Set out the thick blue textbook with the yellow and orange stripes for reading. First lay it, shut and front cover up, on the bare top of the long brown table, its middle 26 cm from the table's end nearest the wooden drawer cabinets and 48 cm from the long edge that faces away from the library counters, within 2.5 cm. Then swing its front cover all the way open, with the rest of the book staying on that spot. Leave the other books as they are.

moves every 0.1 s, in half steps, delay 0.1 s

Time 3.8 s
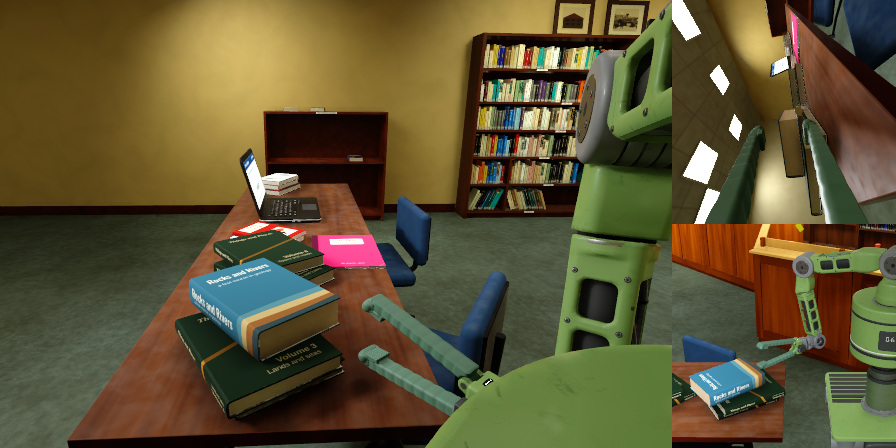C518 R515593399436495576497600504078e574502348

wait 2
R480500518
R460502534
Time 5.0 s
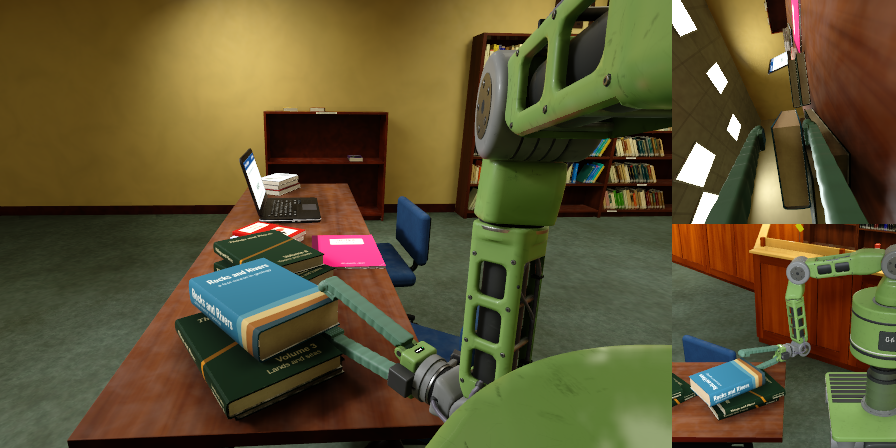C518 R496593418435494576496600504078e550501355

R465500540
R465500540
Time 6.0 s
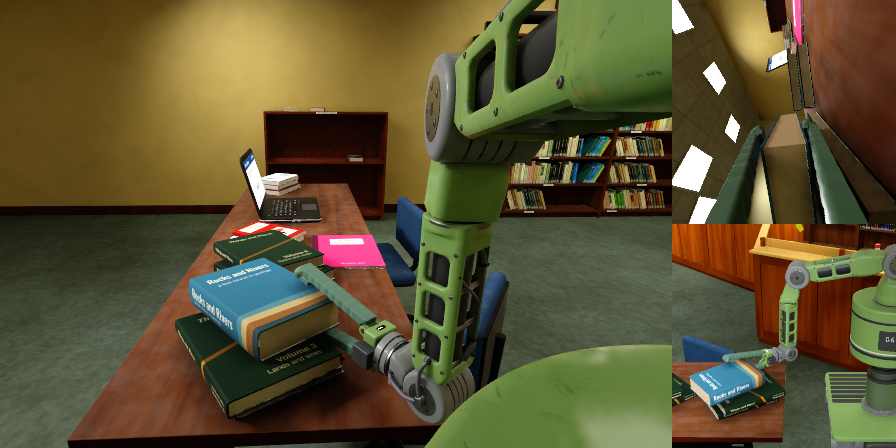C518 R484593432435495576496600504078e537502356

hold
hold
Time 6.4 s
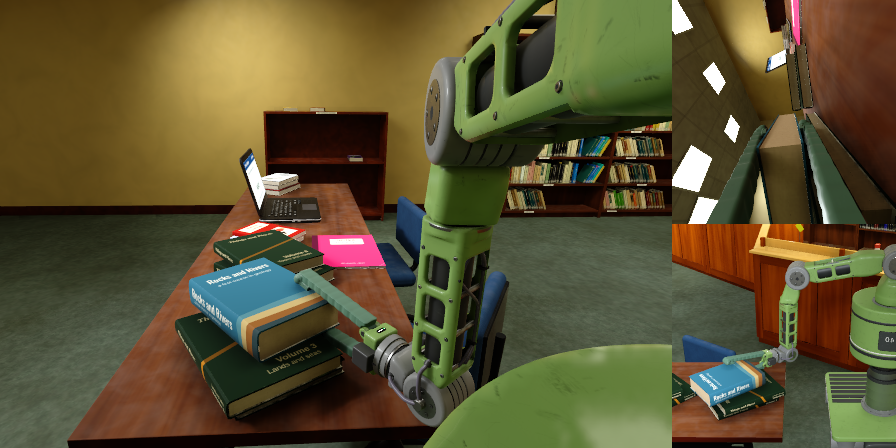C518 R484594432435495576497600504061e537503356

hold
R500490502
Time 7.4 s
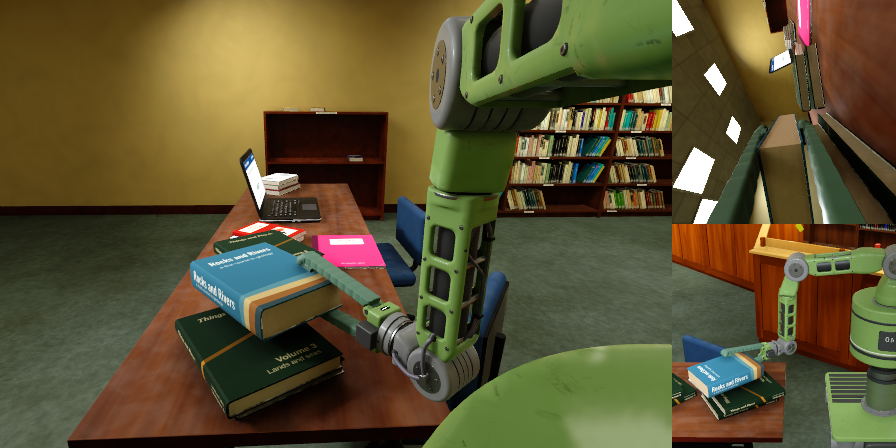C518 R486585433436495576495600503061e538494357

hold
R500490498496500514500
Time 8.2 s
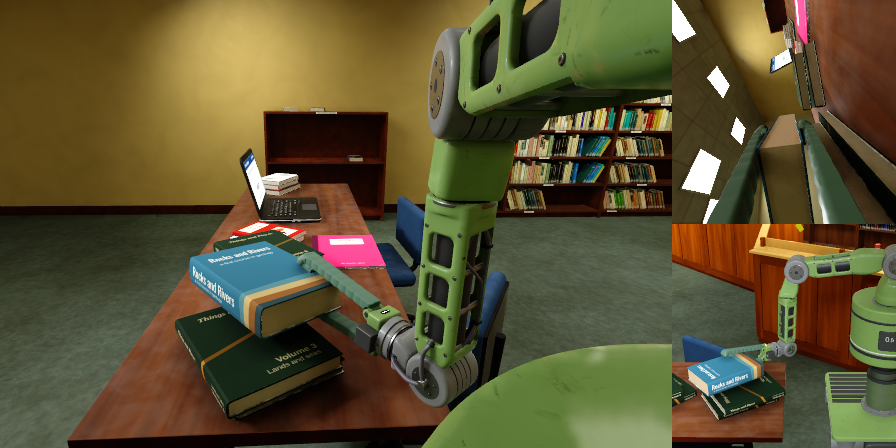C518 R486586433436492576491600502061e538496356

R596490489499506512500
R606490490498508514500
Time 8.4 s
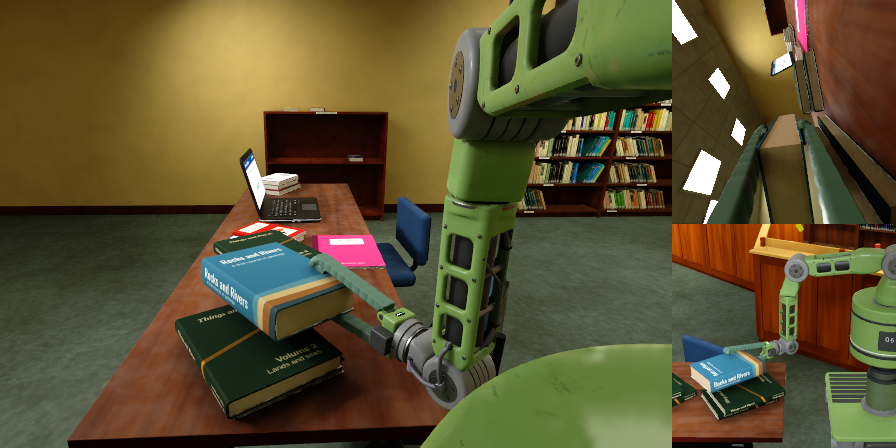C518 R494586432436493577491600502061e543496356

R602492490498508514500
R600492489499508512500
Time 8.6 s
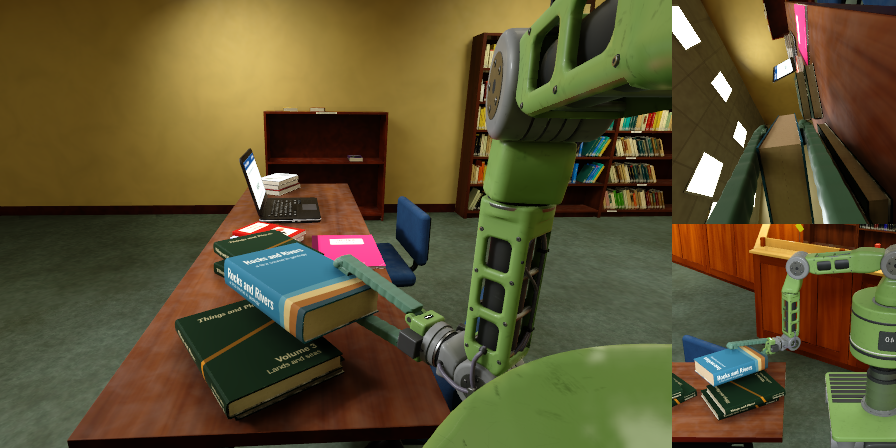C518 R506586430438492578490600502061e553496355

R602492490499510512500
R602490490
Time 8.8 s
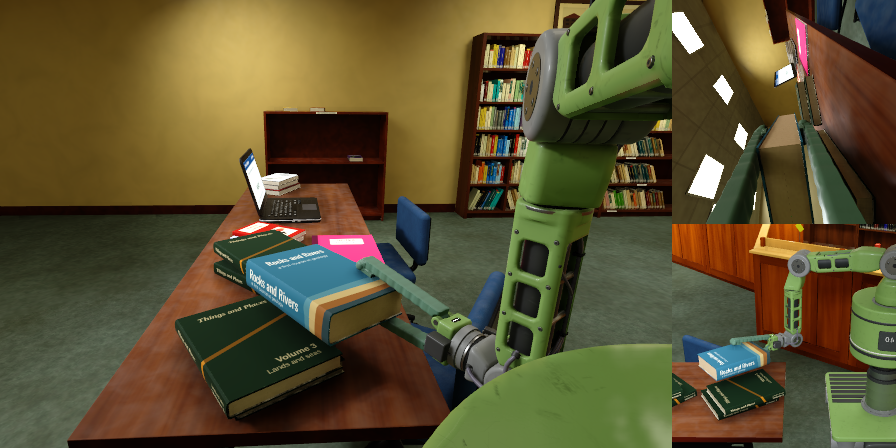C518 R514586429439492579491600502061e562496353

R602492488499508512500
R602492488499510512500
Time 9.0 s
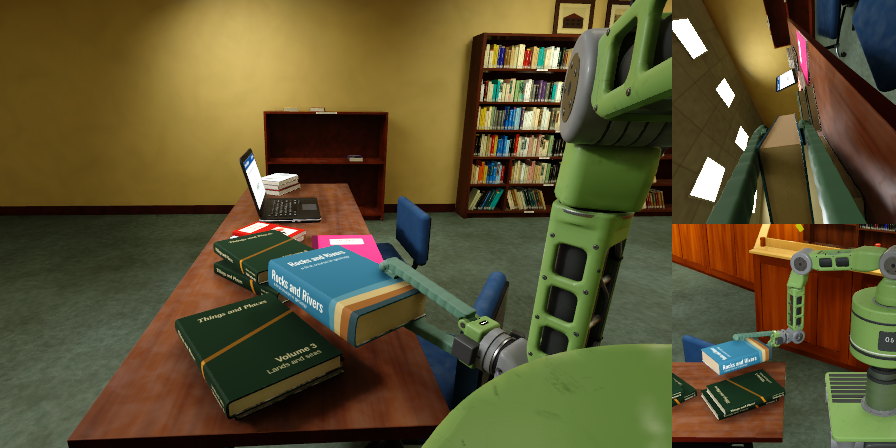C518 R528586428440492580491600503061e570497350

R598498489498510514500
R592510488498508514500
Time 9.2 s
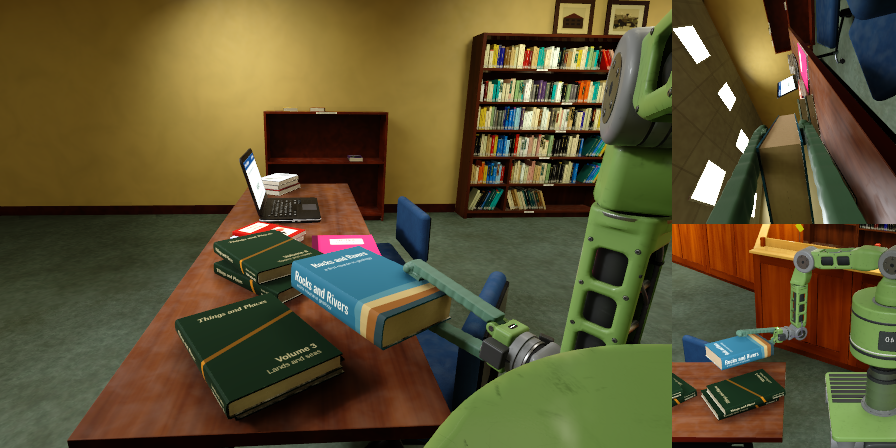C518 R539586426443493582491600503061e578497347

R572528488499508512500
R539548492
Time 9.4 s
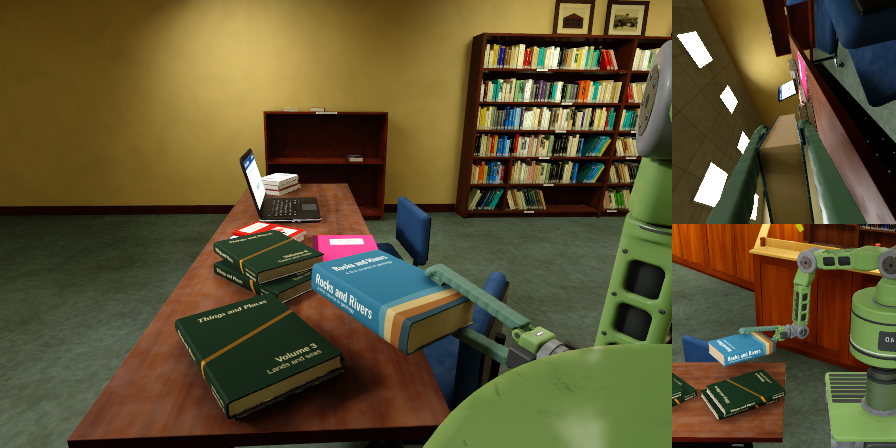C518 R549589425444492582490599503061e585499343

R511562495
R499566494
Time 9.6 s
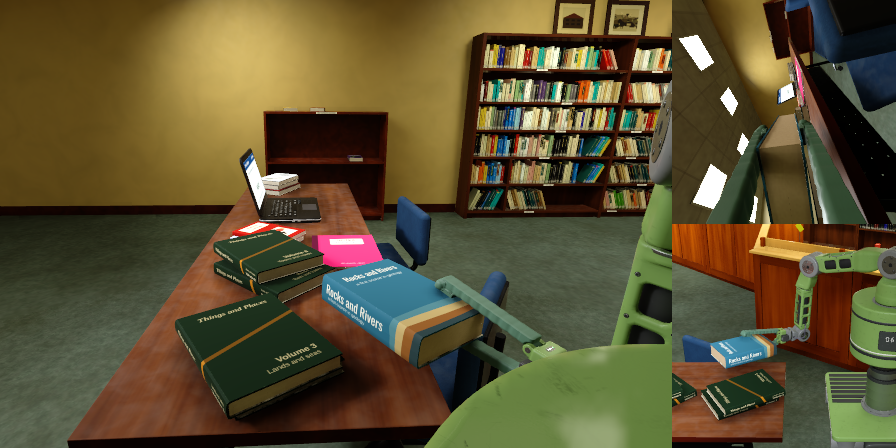C518 R552596425445492583491599503061e588506340

R499550494
R498530496
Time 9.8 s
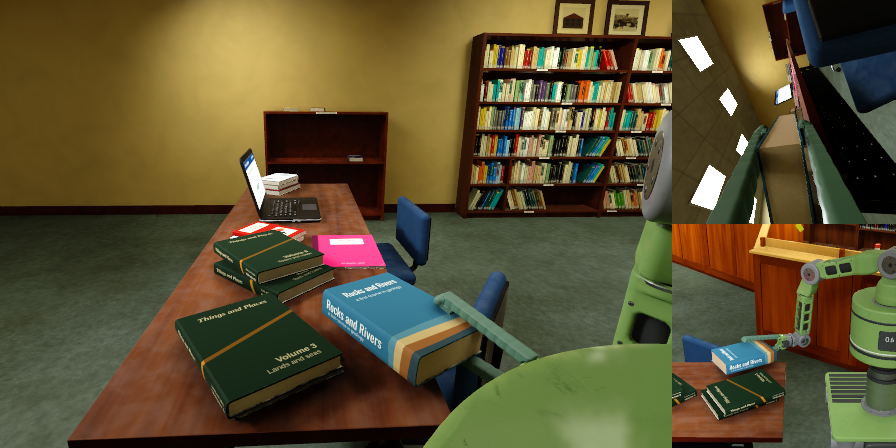C518 R552604424445492583491599504061e587514338

R500516500
R498512500
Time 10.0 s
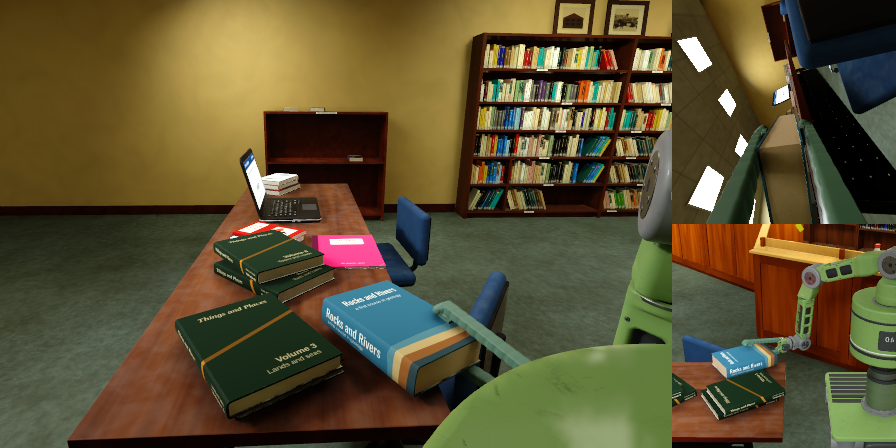C518 R552607424446492584491600503061e586519337

R498512498500500502521
hold
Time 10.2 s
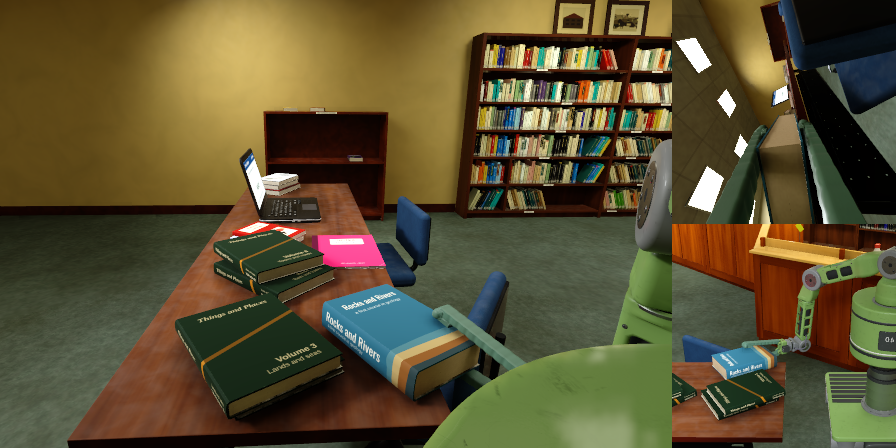C518 R552610424446493584492600503061e585521337

hold
hold
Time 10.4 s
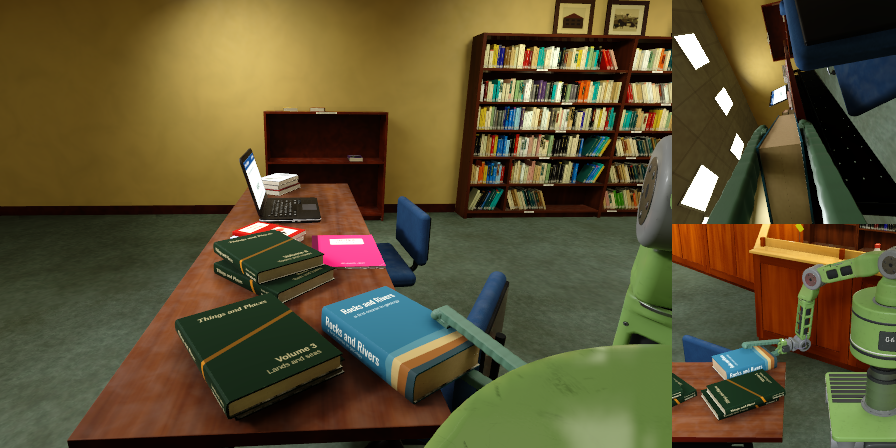C518 R551609424445494584494600503062e586520337

hold
R498506498500500504500
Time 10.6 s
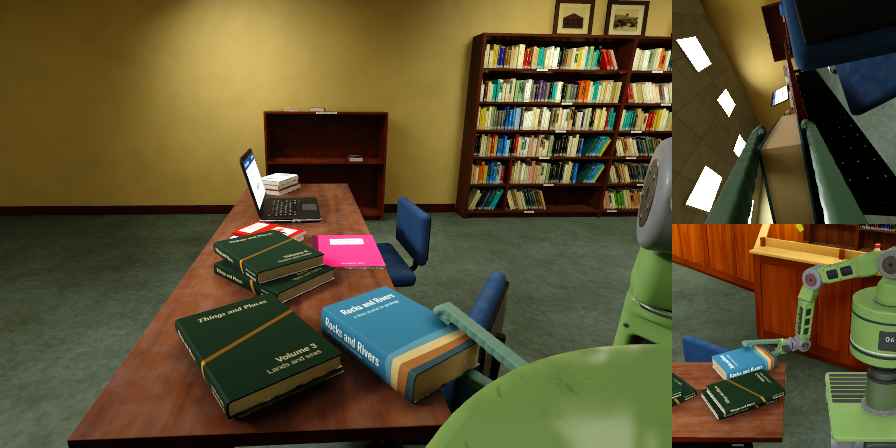C518 R552609424446493584491600503075e586521337

hold
hold
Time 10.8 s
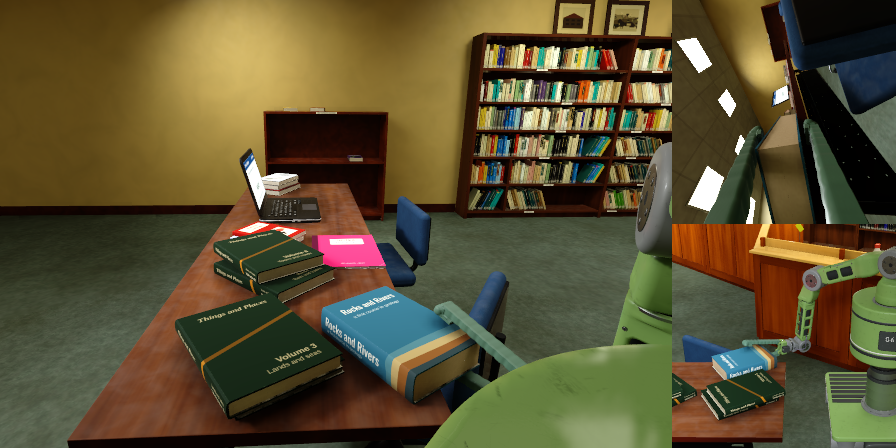C518 R552609424446492584491600503082e585522336

R510500481
R532500449
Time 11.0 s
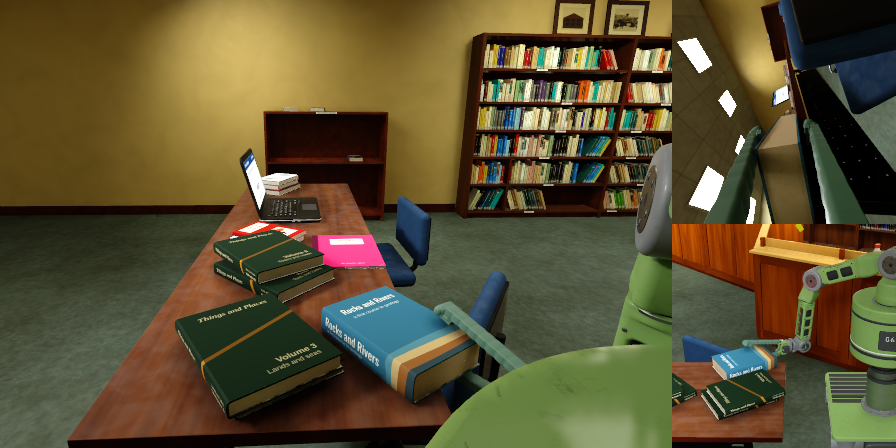C518 R552609423446492584490599503082e585522336

R549500427
R551500423
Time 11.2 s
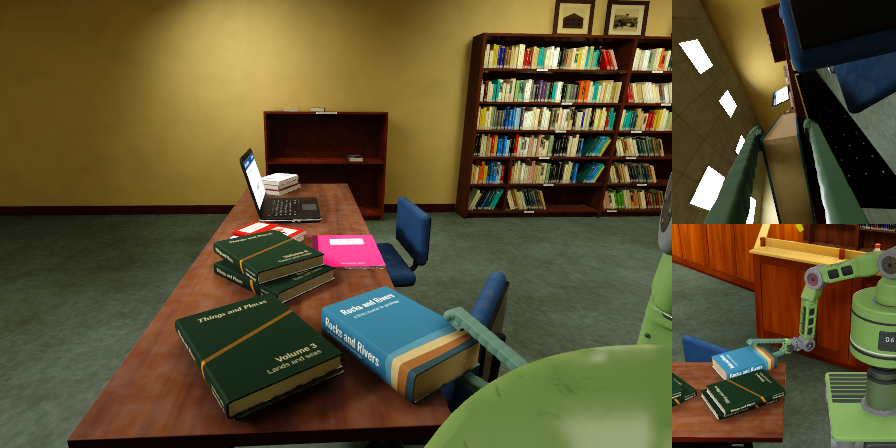C518 R556609416446492584490599503082e589521334

R549498425
R547492425496498496500
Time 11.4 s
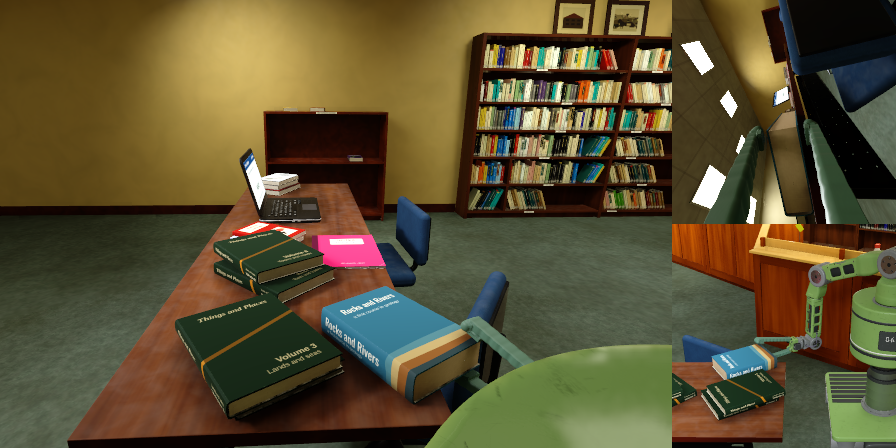C518 R562609408447492584490599503082e596520329

R530482445489496489494
R508468479482494482500
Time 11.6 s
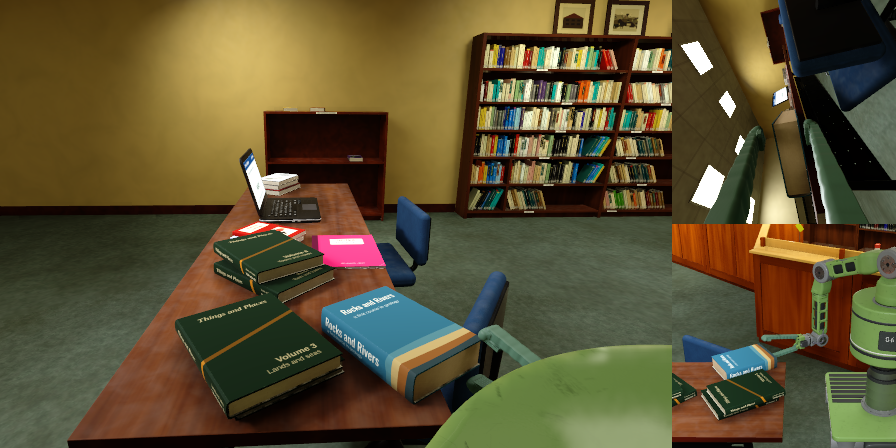C518 R567608400447496585493600501082e603518325

R492460501476492477489
R485456504475492475500
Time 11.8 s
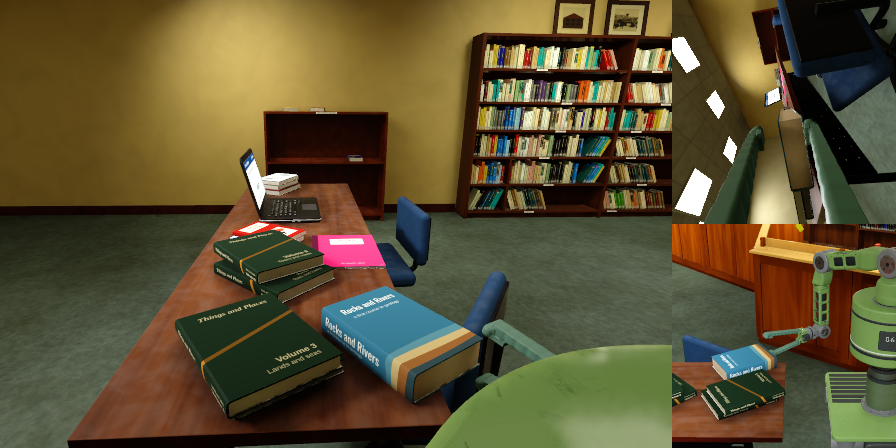C518 R567604399446506584500600493082e607507324

R478466501475492475484
R468484496472494477500
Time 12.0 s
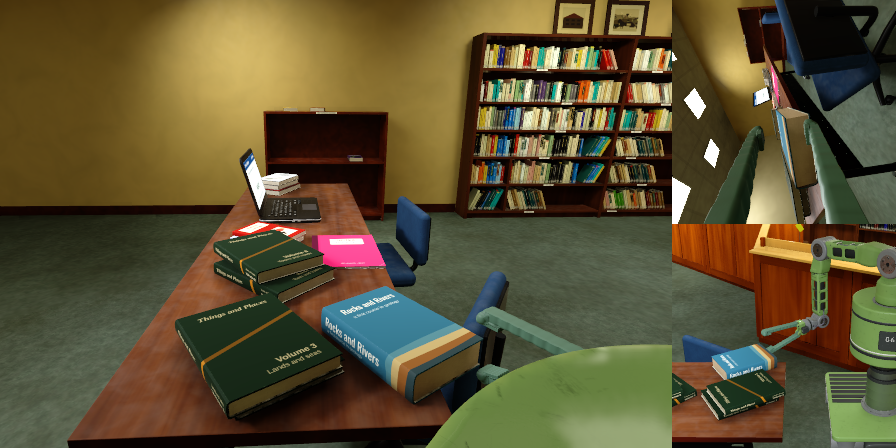C518 R565600399445519581510598483082e607491327

R458498493472496479478
R455506489470498478500
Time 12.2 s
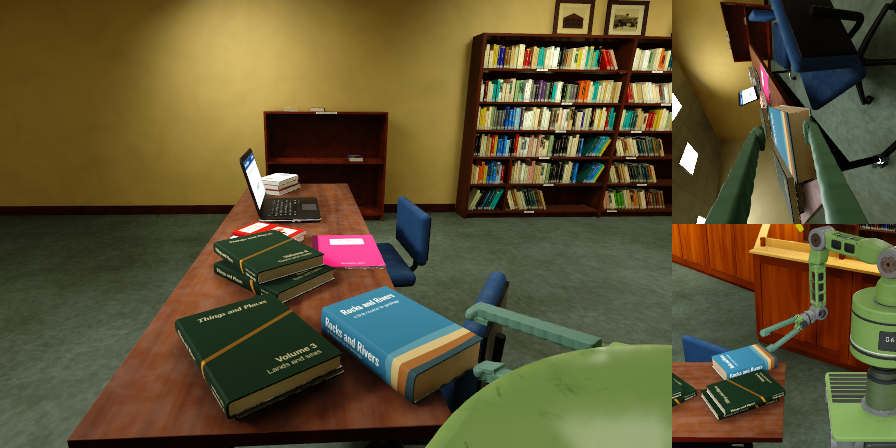C518 R561599399447532578518595473075e604478330

R455510487470498478484
R453510487470498480500
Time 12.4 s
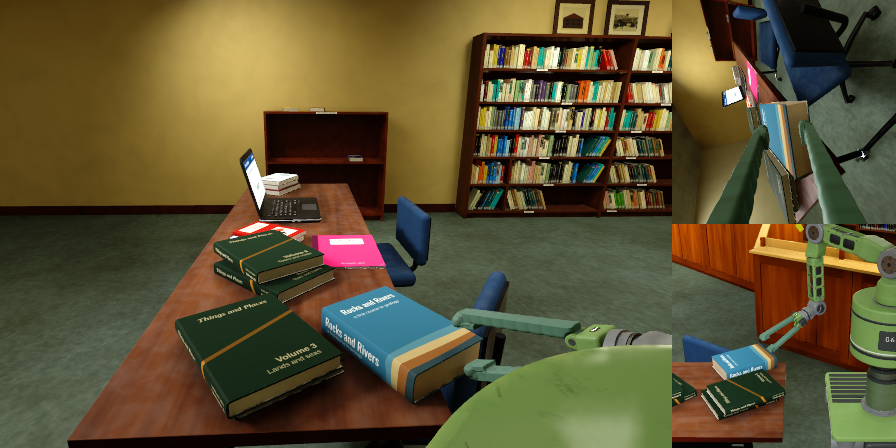C518 R556599397450545574526589463058e598468333

R465508490478498485500
R483504494489498493500
